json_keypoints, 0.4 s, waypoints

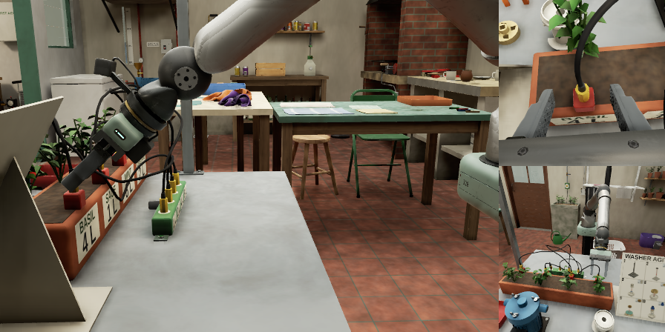R 819 135 137, 74 0 -67, 0 -100 0, 60. Base. Camera 579 821 316, -2 -97 -24, -100 3 -1
{"arm": {"points": [730.0, 135.5, 217.9, 818.6, 175.5, 137.0, 818.8, 95.5, 137.3]}, "base": [0.0, 0.0, 0.000]}

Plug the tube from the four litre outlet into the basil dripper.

{"arm": {"points": [678.4, 135.0, 278.1, 767.0, 174.9, 197.1, 767.2, 94.9, 197.4]}, "base": [0.0, 0.1, 0.000]}
